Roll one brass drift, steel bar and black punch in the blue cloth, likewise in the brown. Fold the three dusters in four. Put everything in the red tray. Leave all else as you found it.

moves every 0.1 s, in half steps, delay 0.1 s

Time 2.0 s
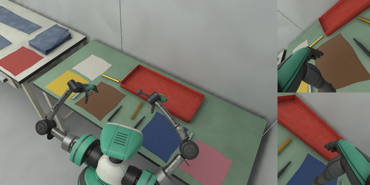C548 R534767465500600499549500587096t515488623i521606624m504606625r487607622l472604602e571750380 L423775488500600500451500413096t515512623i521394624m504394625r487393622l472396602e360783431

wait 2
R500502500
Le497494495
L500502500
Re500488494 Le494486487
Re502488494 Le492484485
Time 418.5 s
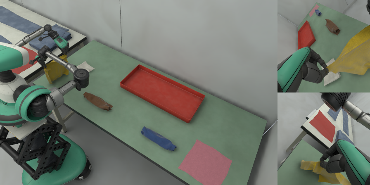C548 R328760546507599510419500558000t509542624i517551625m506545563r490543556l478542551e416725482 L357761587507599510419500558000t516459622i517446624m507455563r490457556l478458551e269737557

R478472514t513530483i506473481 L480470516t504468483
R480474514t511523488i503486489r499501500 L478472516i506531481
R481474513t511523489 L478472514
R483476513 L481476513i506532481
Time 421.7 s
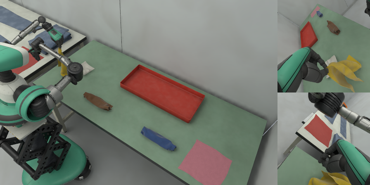C548 R320750552507599510419500558000t509548621i521546624m506544568r490542560l478540555e407718489 L349750593507599510419500558000t516459622i517445624m507455563r490457556l478458551e267732558

hold
hold
hold
hold
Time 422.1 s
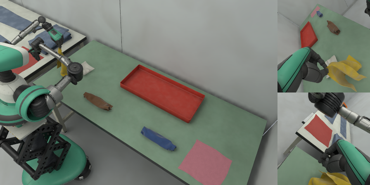C548 R320750552507599510419500558000t509548621i521546624m506544568r490542560l478540555e407718489 L349750593507599510419500558000t516459622i517445624m507455563r490457556l478458551e267732558

hold
hold
hold
hold
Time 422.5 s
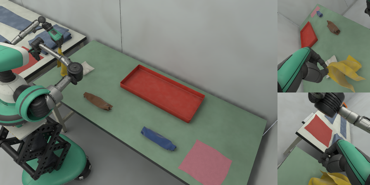C548 R320750552507599510419500558000t509548621i521546624m506544568r490542560l478540555e407718489 L349750593507599510419500558000t516459622i517445624m507455563r490457556l478458551e267732558

Ri500502501
Rt502498501
hold
hold
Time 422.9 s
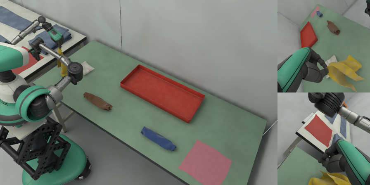C548 R320750552507599510419500558000t509548621i521546624m506544568r490542560l478540555e407718489 L349750593507599510419500558000t516459622i517445624m507455563r490457556l478458551e267732558

hold
hold
hold
hold
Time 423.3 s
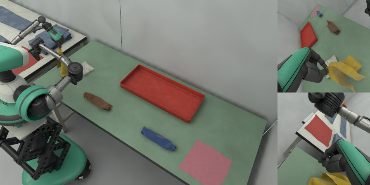C548 R320750552507599510419500558000t509548621i521546624m506544568r490542560l478540555e407718489 L349750593507599510419500558000t516459622i517445624m507455563r490457556l478458551e267732558

hold
hold
hold
hold
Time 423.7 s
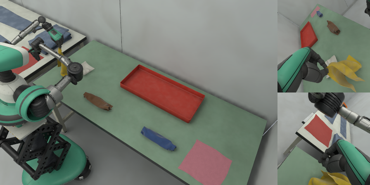C548 R320750552507599510419500558000t509548621i521546624m506544568r490542560l478540555e407718489 L349750593507599510419500558000t516459622i517445624m507455563r490457556l478458551e267732558

hold
hold
hold
hold
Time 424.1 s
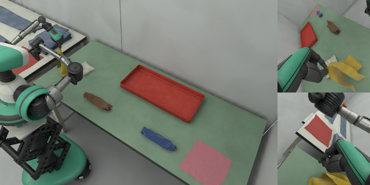C548 R320750552507599510419500558000t509548621i521546624m506544568r490542560l478540555e407718489 L349750593507599510419500558000t516459622i517445624m507455563r490457556l478458551e267732558

hold
hold
hold
hold
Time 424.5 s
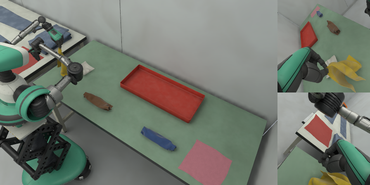C548 R320750552507599510419500558000t509548621i521546624m506544568r490542560l478540555e407718489 L349750593507599510419500558000t516459622i517445624m507455563r490457556l478458551e267732558

hold
hold
hold
hold
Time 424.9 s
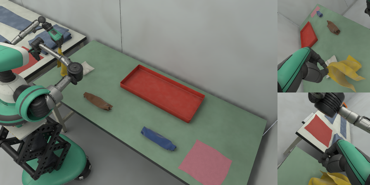C548 R320750552507599510419500558000t509548621i521546624m506544568r490542560l478540555e407718489 L349750593507599510419500558000t516459622i517445624m507455563r490457556l478458551e267732558

hold
hold
Rt501498501i501502501
Rt500496502i500505502m500500502
Rt501484504i500519504m500499514
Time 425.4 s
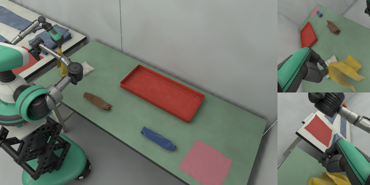C548 R320750552507599510419500558000t509548621i521546624m506544568r490542560l478540555e407718489 L349750593507599510419500558000t516459622i517445624m507455563r490457556l478458551e267732558

Rt499470505i503537504m499512539r500500502l501500501
Rt501452501i504546500m499543552l500500502
Rt504459499i504542496m501554539r500500502l500500503
Rt504470496m501544515r500500502l500500502
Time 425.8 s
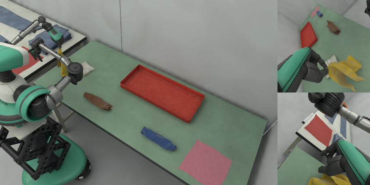C548 R320750552507599510419500558036t509517627i524579629m505557610r490542562l479540556e407718489 L349750593507599510419500558000t516459622i517445624m507455563r490457556l478458551e267732558

Ri500512496m501521501r500500502l500500502
Rt501494498m500512499r500500502
Rm500507500
R500500500t501508501i500499500m500495500r500499502l501499501
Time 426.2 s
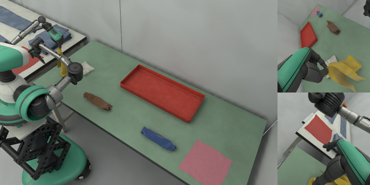C548 R320750552507599510419500558096t513488623i525603625m506602625r490541564l478540559e407718489 L349750593507599510419500558000t516459622i517445624m507455563r490457556l478458551e267732558

R500504500503498499500t501514502i500494500m500488500
R502510501505496497500t501517501i500492499m500488500
R504518501508496496500t501514501i499493499m500488500
R506526502510496497500t501513500i499492499m500488500
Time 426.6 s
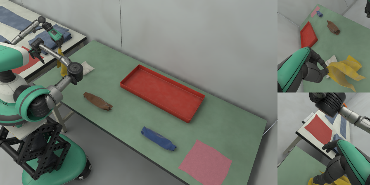C548 R320751552508599512418499557078t514501624i525595626m506594625r490541566l479539560e407719488 L349750593507599510419500558000t516459622i517445624m507455563r490457556l478458551e267732558

R507532504512494496500t500513500i499488500m500488500
R508536507515494494500t500512500i500488500m500488500
R509538510517492493500i500488500m500490500
R509538510517492493500t500502500i500495500m500495500
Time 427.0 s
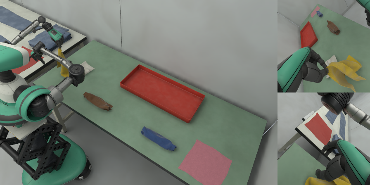C548 R322757553510597520416498554048t515517624i524582625m506579625r490540566l479539560e409721487 L349750593507599510419500558000t516459622i517445624m507455563r490457556l478458551e267732558

R511538510517492493500t500502500i500495500m500497500
R511536512517492493500t500502500i500498500m500498500
R510536514517492493500t501512498i499493499m500493498r500500498l500500498
R508534513517492493500t500503500i500498500m500498500r500499500l500500499
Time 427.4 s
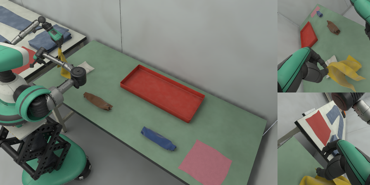C548 R324764556513594532413496549037t515521625i524574625m506572625r490540566l479539560e411725486 L349750593507599510419500558000t516459622i517445624m507455563r490457556l478458551e267732558

R508534515516494495500t500497500m500502500l500500501
R509534516517494493500m500504501r500500501l500500501
R511532518517496493500
R511532518517496493500e501512496
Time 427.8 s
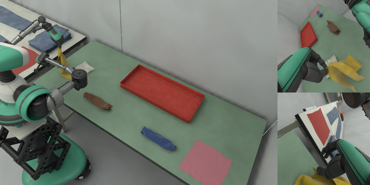C548 R326771560516589544410494544034t515522624i524572625m506572625r490540566l479539560e412729484 L349750593507599510419500558000t516459622i517445624m507455563r490457556l478458551e267732558

R508532520517496493500
R507532522518496491500
R507532523518496491500
R507530528520496492500
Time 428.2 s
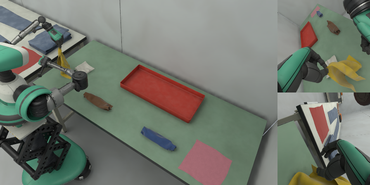C548 R328778564519582555409494540036t515521624i524572625m506572625r490540566l479539559e412732484 L349750593507599510419500558000t516459622i517445624m507455563r490457556l478458551e267732558

R509528529520496492500
R507528528517498493500
R507526530517498493500
R507526530517496493500
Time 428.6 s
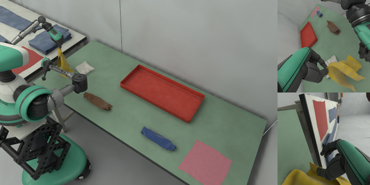C548 R330783570522573565407494537036t515521624i524572625m506572625r490540566l479539559e411737483 L349750593507599510419500558000t516459622i517445624m507455563r490457556l478458551e267732558

R506522527515496492500
R505518523513498494500
R504512518510498497500
R502508511507498498500
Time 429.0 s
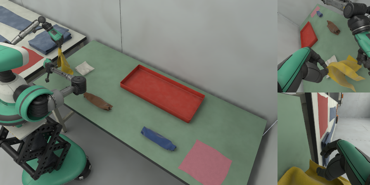C548 R331788576524565573406495535036t515521624i524572625m506572625r490540566l479539559e409742483 L349750593507599510419500558000t516459622i517445624m507455563r490457556l478458551e267732558

R503504505
hold
hold
R500500500
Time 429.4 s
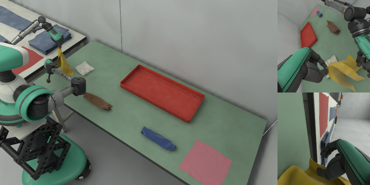C548 R331789578523562575406495534036t515521624i524572625m506572625r490540566l479539559e408743483 L349750593507599510419500558000t516459622i517445624m507455563r490457556l478458551e267732558

R501502504
R502506511
R505512516
R506516521
R505516523
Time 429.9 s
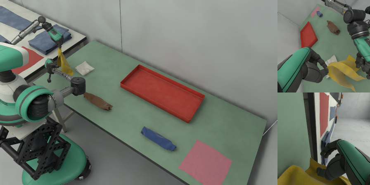C548 R332790580523562575406495534036t515521624i524572625m506572625r490540566l479539559e407743483 L349750593507599510419500558000t516459622i517445624m507455563r490457556l478458551e267732558

R504516525
R504516525
R505518523
R507516523e482516502
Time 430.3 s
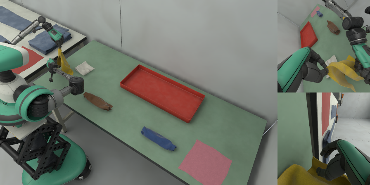C548 R333794585524562575406495534036t515521624i524572625m506572625r490540566l479539559e404744485 L349750593507599510419500558000t516459622i517445624m507455563r490457556l478458551e267732558

R507516523e481524500
R504512520e482522498
R504510514e485514499
R502504507e492506499
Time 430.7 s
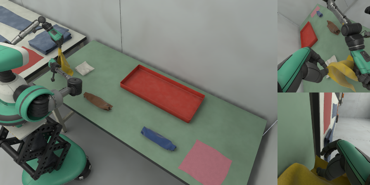C548 R334797590523562575406495534036t515521624i524572625m506572625r490540566l479539559e400748485 L349750593507599510419500558000t516459622i517445624m507455563r490457556l478458551e267732558

Re497504501
hold
hold
Rt500501500i500499500
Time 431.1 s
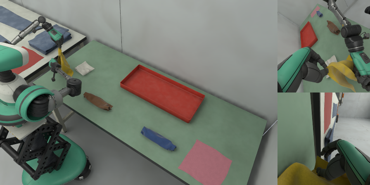C548 R334798591523562575406495534036t515521624i524572625m506572625r490540566l479539559e399749485 L349750593507599510419500558000t516459622i517445624m507455563r490457556l478458551e267732558

Rt500505500i500495500m500495500
hold
Rt500504500i500495500m500495500
Rt500504500i500495500m500495500
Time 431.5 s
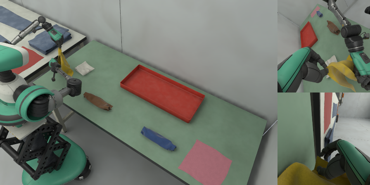C548 R334798591523562575406495534027t515525624i524567625m506568625r490540566l479539559e400748485 L349750593507599510419500558000t516459622i517445624m507455563r490457556l478458551e267732558

Ri500495500m500495500
Rt500504500i500495500m500495500
Rt500504500i500495500m500495500
Rt500504500i500495500m500495500
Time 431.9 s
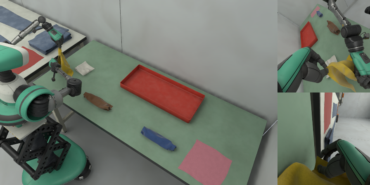C548 R334798591523562575406495534017t515530624i524561626m506562625r490540566l479539559e400748485 L349750593507599510419500558000t516459622i517445624m507455563r490457556l478458551e267732558

Rt500504500i500494500m500495500
Rt500504500i500494500m500495500
Rt500504500i500494500m500495500
Rt500504500i500494499m500495500
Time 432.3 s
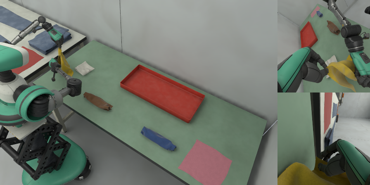C548 R334798591523562575406495534005t515535624i524554626m506555625r490540566l479539559e400748485 L349750593507599510419500558000t516459622i517445624m507455563r490457556l478458551e267732558

Rt500504500i500494499m500495500
Rt499504500i500495499m500495500
Rt499505500m500495500
Rt500506500
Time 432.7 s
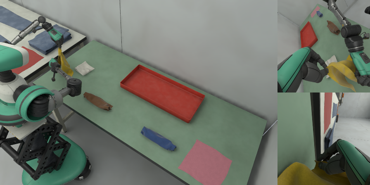C548 R334798591523562575406495534000t515537625i525549625m506550626r490540566l479539559e400748485 L349750593507599510419500558000t516459622i517445624m507455563r490457556l478458551e267732558

Rt500508499
Rt501513495i497494497m500493496r500500499
Rt503528488i495487495m498486492r500500497l501501498
Rt505540478i493481490m497480486
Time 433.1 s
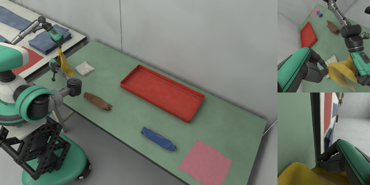C548 R334798591523562575406495534000t515538625i524549625m507549627r490540566l479539559e400748485 L349750593507599510419500558000t516459622i517445624m507455563r490457556l478458551e267732558

Rt505541477i492481490m496479486r500500497l501500497
Rr500500497l500500498
Rr500500497l500500498
Rr500500497l500500498
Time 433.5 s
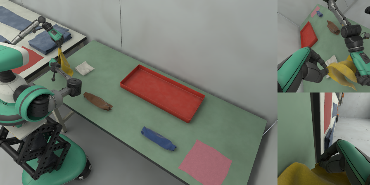C548 R334798591523562575406495534000t514541625i524545624m506549626r490540562l479540556e400748485 L349750593507599510419500558000t516459622i517445624m507455563r490457556l478458551e267732558

Rr500500497l500501498
R500500500l500501498
Rr500501498l500501498
Rl500501498
Rr500501498l500501498
Rr499501499
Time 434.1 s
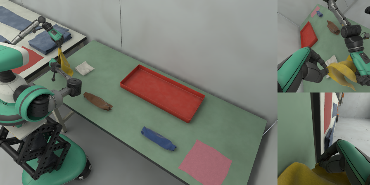C548 R334798591523562575406495534000t514541625i524545624m506549626r491541557l478542552e399748485 L349750593507599510419500558000t516459622i517445624m507455563r490457556l478458551e267732558

Rr499501499
Rr499502499
hold
R499498497498502499500
R498496493496502499500
R495494490494502498500e499506497
R494492485492504497500e499510496
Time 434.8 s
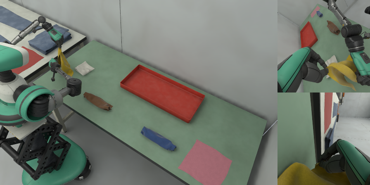C548 R334798590524563574406496535000t514541625i524545624m506549626r490543556l478542551e399748485 L349750593507599510419500558000t516459622i517445624m507455563r490457556l478458551e267732558

R492490480490506499500
R491486478488506498500
R487482475486508497500
R486480472487508496500
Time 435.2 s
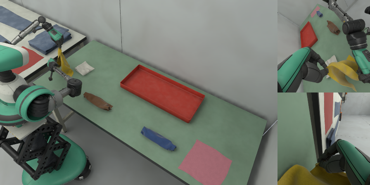C548 R333796587527567569407499538000t514541625i524545624m506549626r490543556l478542551e400749485 L349750593507599510419500558000t516459622i517445624m507455563r490457556l478458551e267732558

R487478470485510495500
R487476470484510497500
R485474470484508497500
R487474470484508497500
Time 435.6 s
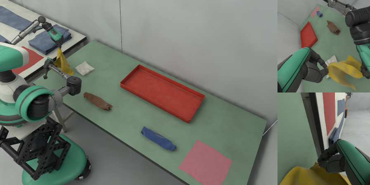C548 R330792580533573560410506543000t514541625i524545624m506549626r490543556l478542551e399746487 L349750593507599510419500558000t516459622i517445624m507455563r490457556l478458551e267732558

R487472470485508501500e499476508
R487470468487506508500e507476504
R490468467487506513500e513482500
R490466467487506513500
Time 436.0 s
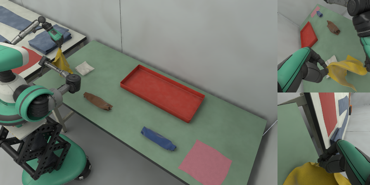C548 R328787574535579550412509547000t514541625i524545624m506549626r490543556l478542551e399741488 L349749593507599510419500558000t516459622i517445624m507455563r490457556l478458551e267732558

R490464467487506513500
R489460469487506513500e512482502
R489460469487506513500e513468504
R489458471487506513500e515456505
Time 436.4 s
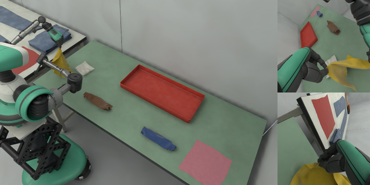C548 R325780567530586542414505550000t514541625i524545624m506549626r490543556l478542551e402739488 L349750593507599510419500558000t516459622i517445624m507455563r490457556l478458551e267732558

R490456473487504513500e513452504
R493456477487504513500e514450503
R494454479487504513500e510458501
R496452480486506510500
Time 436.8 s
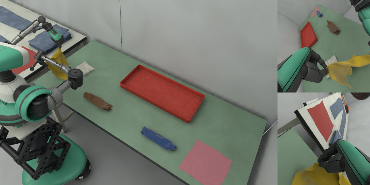C548 R323772561523591533415502552000t514541625i524545624m506549626r490543556l478542551e405730488 L349749593507599510419500558000t516459622i517445624m507455563r490457556l478458551e267732558

R496450480486504510500
R496448482488504511500
R496448486488504511500
R498450487489504509500
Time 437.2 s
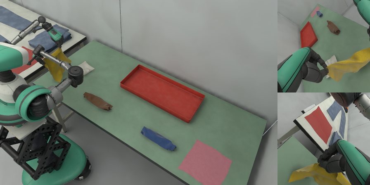C548 R322762557517595524416501555000t514541625i524545624m506549626r490543556l478542551e406725488 L349750593507599510419500558000t516459622i517445624m507455563r490457556l478458551e267732558

R499454489489504507500
R499460491491504508500
R499468496494502506500
R499476496494502504500
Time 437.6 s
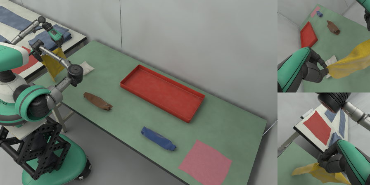C548 R322753555512598517418500557000t514541625i524545624m506549626r490543556l478542551e406722489 L349750593507599510419500558000t516459622i517445624m507455563r490457556l478458551e267732558

R501486498
hold
hold
hold
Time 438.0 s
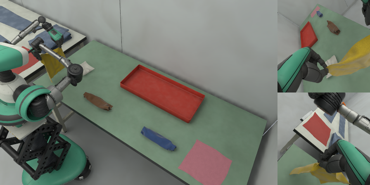C548 R322749554510598514419500558000t514541625i524545624m506549626r490543556l478542551e406722489 L349750593507599510419500558000t516459622i517445624m507455563r490457556l478458551e267732558

hold
hold
hold
hold
